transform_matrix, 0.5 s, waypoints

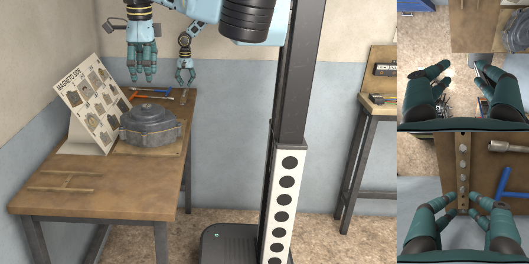R 321 -522 899, 0 0 -100, 100 0 0, 20, tips 19 -18 131, 19 18 131, -19 19 131, -19 -19 131. L 344 319 1234, 0 -1 -100, 0 -100 1, 44, tips 19 31 131, 19 -30 131, -19 -31 131, -19 30 131. Base. Camera 155 1162 1520, 5 -88 -47, -100 -6 0
right matrix: 0.000 1.000 0.001 0.321 1.000 0.000 0.004 -0.522 0.004 0.001 -1.000 0.899; gripper: 0.020; thumb: 0.019 -0.018 0.131; index: 0.019 0.018 0.131; middle: -0.019 0.019 0.131; ring: -0.019 -0.019 0.131
left matrix: 1.000 0.002 -0.002 0.344 0.002 -1.000 -0.009 0.319 -0.002 0.009 -1.000 1.234; gripper: 0.044; thumb: 0.019 0.031 0.131; index: 0.019 -0.030 0.131; middle: -0.019 -0.031 0.131; ring: -0.019 0.030 0.131
base: 0.000 0.000 0.000

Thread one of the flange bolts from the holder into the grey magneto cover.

right matrix: 0.000 1.000 0.002 0.322 1.000 0.000 0.003 -0.524 0.003 0.002 -1.000 0.872; gripper: 0.010; thumb: 0.019 -0.013 0.131; index: 0.019 0.013 0.131; middle: -0.019 0.014 0.131; ring: -0.019 -0.013 0.131
left matrix: 1.000 0.002 -0.003 0.344 0.002 -1.000 -0.009 0.319 -0.003 0.009 -1.000 1.234; gripper: 0.045
